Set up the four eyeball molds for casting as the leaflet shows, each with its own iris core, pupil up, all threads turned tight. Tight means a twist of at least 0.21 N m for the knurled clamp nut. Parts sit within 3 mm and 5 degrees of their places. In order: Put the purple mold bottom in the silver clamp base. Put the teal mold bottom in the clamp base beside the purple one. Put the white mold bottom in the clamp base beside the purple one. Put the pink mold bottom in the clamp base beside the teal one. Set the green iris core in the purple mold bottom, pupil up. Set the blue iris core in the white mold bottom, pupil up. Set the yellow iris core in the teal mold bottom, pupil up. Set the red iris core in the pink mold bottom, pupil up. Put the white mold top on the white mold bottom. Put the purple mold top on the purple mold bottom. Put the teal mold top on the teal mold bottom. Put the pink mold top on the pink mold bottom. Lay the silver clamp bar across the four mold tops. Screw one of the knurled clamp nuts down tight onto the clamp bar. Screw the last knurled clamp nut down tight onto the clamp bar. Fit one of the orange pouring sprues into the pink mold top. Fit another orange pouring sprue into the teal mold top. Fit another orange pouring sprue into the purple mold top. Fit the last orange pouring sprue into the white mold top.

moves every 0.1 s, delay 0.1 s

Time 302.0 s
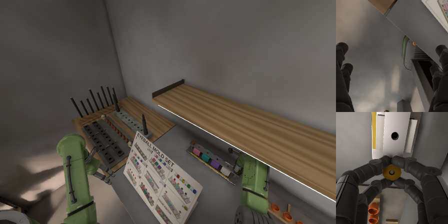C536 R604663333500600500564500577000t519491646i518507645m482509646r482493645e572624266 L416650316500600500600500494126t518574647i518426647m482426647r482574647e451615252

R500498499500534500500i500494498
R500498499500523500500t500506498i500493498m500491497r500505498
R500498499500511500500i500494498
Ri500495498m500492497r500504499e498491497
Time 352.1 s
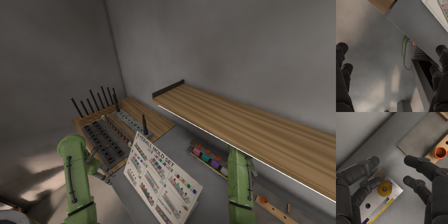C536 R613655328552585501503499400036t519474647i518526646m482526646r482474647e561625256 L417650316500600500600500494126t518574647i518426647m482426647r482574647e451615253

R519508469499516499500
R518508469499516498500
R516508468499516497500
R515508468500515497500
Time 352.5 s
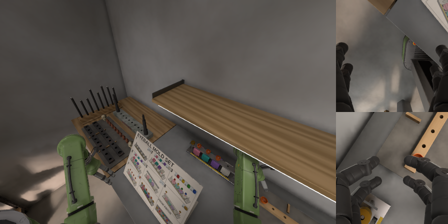C536 R621659315553584488480499402036t519474647i518526646m482526646r482474647e562626253 L417650316500600500600500494126t518574647i518426647m482426647r482574647e451615253

R513508470500514497500
R511507473499513496500
R508505479499510497500
R506503485499507498500
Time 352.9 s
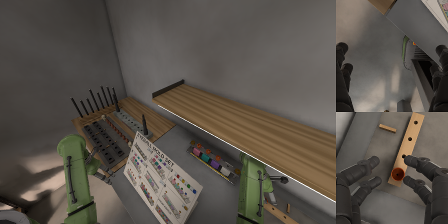C536 R627662302553582477460500408036t519474646i518526646m482526646r482474647e562628248 L417650316500600500600500494126t518574647i518426647m482426647r482574647e451615253

R503501492
hold
hold
R500506499
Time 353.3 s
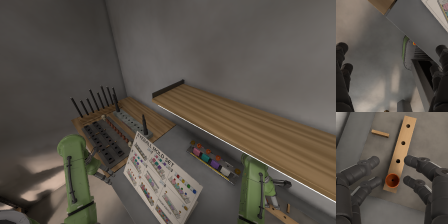C536 R627663300553581475457500410036t519474646i518526646m482526646r482474647e562628248 L417650316500600500600500494126t518574647i518426647m482426647r482574647e451615253

R500513499
R500516499
R500514500
R499508499
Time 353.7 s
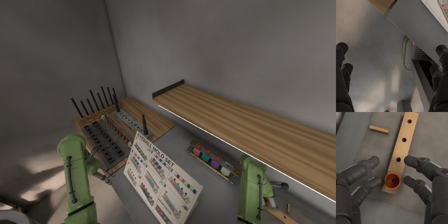C536 R627668300553581474457500410036t519474647i518526646m482526646r482474647e562630248 L417650316500600500600500494126t518574647i518426647m482426647r482574647e451615253

R499503499
hold
Rt500503500i500498500m500497500r500503500
Rt500505500i500495500m500495500r500505500
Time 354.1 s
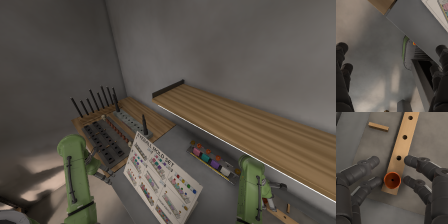C536 R627669300553581475457500410036t519474646i518526646m482526646r482474647e562631247 L417650316500600500600500494126t518574647i518426647m482426647r482574647e451615253

hold
Rt500505500i500495500m500495500r500505500
Rt500501500i500499500m500499500r500501500
Rt500506498i500492497m500491497r500509497
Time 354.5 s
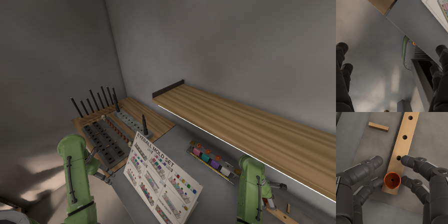C536 R627669300553581475457500410024t519480646i518521646m482521647r482479647e562631247 L417650316500600500600500494126t518574647i518426647m482426647r482574647e451615253

Rt500511496i500484494m500483494r500517494
Rt500514494i500480492m500478491r500522491
Rt500509496i500487495m500480492r500520492
Rt500491504i500511505m500499501r500500501
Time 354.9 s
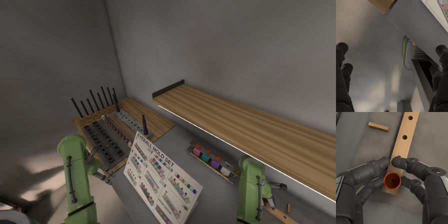C536 R627669300553581475457500410000t519492642i518505640m482519646r482482646e562631247 L417650316500600500600500494126t518574647i518426647m482426647r482574647e451615253

Rt500490505
Rr500501501
Ri500505502m500497500
hold
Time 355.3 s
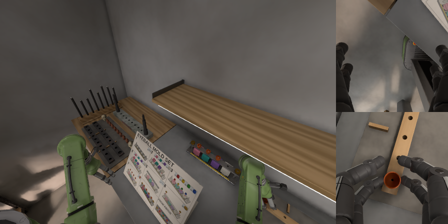C536 R627669300553581475457500410020t519482647i518518647m482520647r482480647e562631247 L417650316500600500600500494126t518574647i518426647m482426647r482574647e451615253

Rm500496499r500503499
Rr500504499
R501499499m500496499
R501493499m500495499r500504499
R500486499
R500483499r500505499
R500485499m500495498r500505498
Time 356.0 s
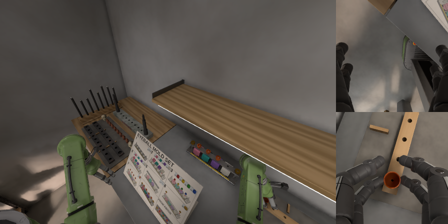C536 R627667300553581475457500410020t519482647i518518647m482520647r482480647e562630247 L416650316500600500600500494126t518574647i518426647m482426647r482574647e451615253

R500490499m500494498r500506498
hold
Rr500506498
Rm500494498
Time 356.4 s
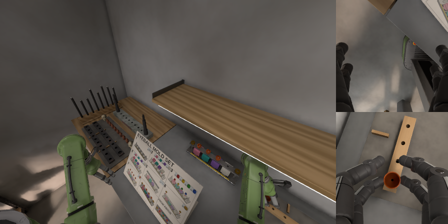C536 R627663300553581475457500410020t519482647i518518647m482520647r482480647e562628248 L417650316500600500600500494126t518574647i518426647m482426647r482574647e451615253

R499499500r500507498
R492497505500497500500m500493498
R483494511500494501500
R472490519500490501500
R465487526500487501500r500508498
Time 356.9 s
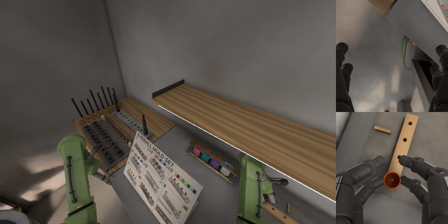C536 R623661304554581478463499407020t519482647i518518647m482520647r482480647e561627248 L416650316500600500600500494126t518574647i518426647m482426647r482574647e451615253

R463486534501485501500m500492497
R464487539500484501500r500508497
R467488544500484501500
R471491546500484501500r500509497
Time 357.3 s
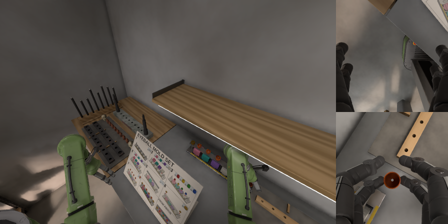C536 R608656319557581490484499401020t519482647i518518647m482519647r482480647e559625254 L417650316500600500600500494126t518574647i518426647m482426647r482574647e451615253

R477494546500484500500
R482497543500485499500m500491497
R488499533500489499500
R492499522501492500500r500509497
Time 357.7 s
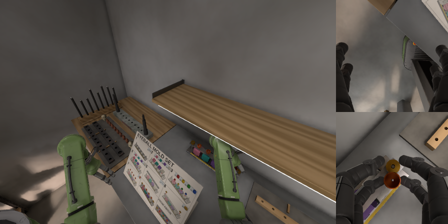C536 R599654335559581500503498400020t519482647i518518647m482519647r482481647e558623261 L417650316500600500600500494126t518574647i518426647m482426647r482574647e451615253

R497499511501495500500
Rr500510497
Rm500490497
hold
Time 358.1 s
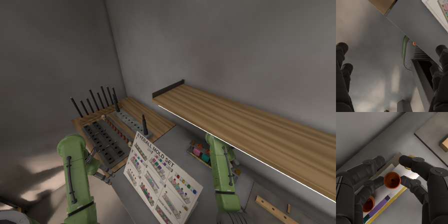C536 R597653342559581504510498401020t519482647i518518647m482519647r482481647e557623265 L417650316500600500600500494126t518574647i518426647m482426647r482574647e451615253

hold
R501504500
R501508499500500501500r500511497
R501509499m500489497
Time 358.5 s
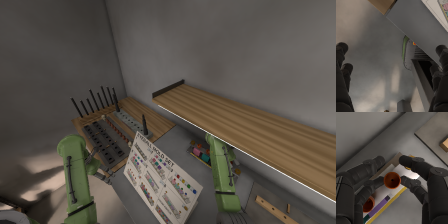C536 R597654342559581504510498401020t519482647i518518647m482519647r482481647e557624265 L417650316500600500600500494126t518574647i518426647m482426647r482574647e451615253

R501509499
R501508498501500501500
R500507498502500501500r500511497
R500504498
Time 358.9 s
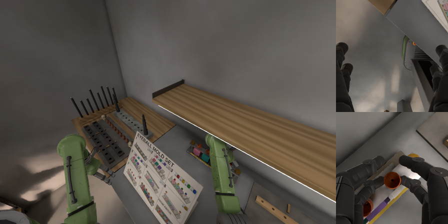C536 R597658342558582505510499401020t519482647i518518647m482519647r482481647e557626264 L417650316500600500600500494126t518574647i518426647m482426647r482574647e451615253

hold
Rm500488496r500512496
hold
Rt500497500i500502500m500490497r500510497
Rt500493500i500507500m500496497r500504497
Rm500497497r500503497
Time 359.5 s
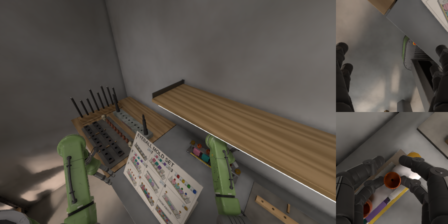C536 R597659342558582506510500401022t519481647i518519647m482519647r482481647e557626263 L417650316500600500600500494126t518574647i518426647m482426647r482574647e451615253

Rm500498497r500502497
Rm500498498r500501498
Rm500499499r500501499
Rm500500499r500500499
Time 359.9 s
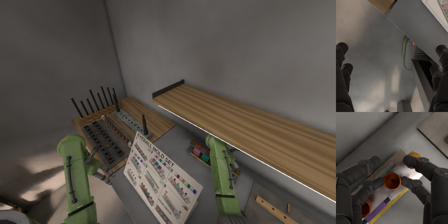C536 R597659342558582506510500401034t519475647i518525647m482520645r482480645e557626263 L417650316500600500600500494126t518574647i518426647m482426647r482574647e451615253

Rm500501500r500499500
Rm500501501r500499501
Rm500502502r500498502
R501499499m500503502r500497502
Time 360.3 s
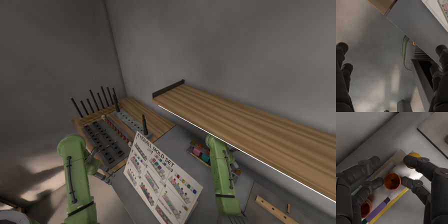C536 R597659342558582506510500401034t519475647i518525647m482521645r482479645e557626263 L417650316500600500600500494126t518574647i518426647m482426647r482574647e451615253

Rm500503501r500497501
R500497499
R500495499
R500493499
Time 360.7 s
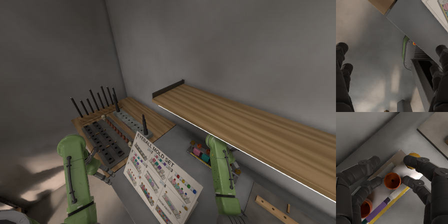C536 R597658342558582506510500401034t519475647i518525647m482525647r482475647e557626263 L417650316500600500600500494126t518574647i518426647m482426647r482574647e451615253

R500491499
R501490499500501500500
R502491498500503499500
R503493498499505498500
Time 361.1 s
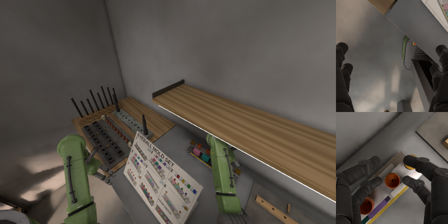C536 R598655342558581505508500400034t519475647i518525647m482525647r482475647e557624264 L417650316500600500600500494126t518574647i518426647m482426647r482574647e451615253

R505493498498508497500
R507491498498511495500
R508489497498513494500
R509488497498513493500
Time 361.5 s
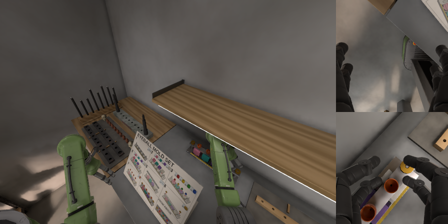C536 R600652341562578495496497400034t519475647i518525647m482525647r482475647e557622268 L417650316500600500600500494126t518574647i518426647m482426647r482574647e451615253

R509488497499513493500
R509488496499513492500
R509488496498513491500
R509488497498513491500
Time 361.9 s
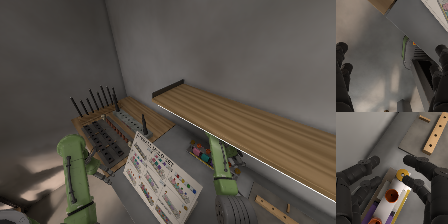C536 R604647339568571482477497403034t519475647i518525647m482525647r482475647e558617274 L417650316500600500600500494126t518574647i518426647m482426647r482574647e451615253

R508489497499512491500
R507491497500510492500
R505493497500507494500
R504495497499504495500
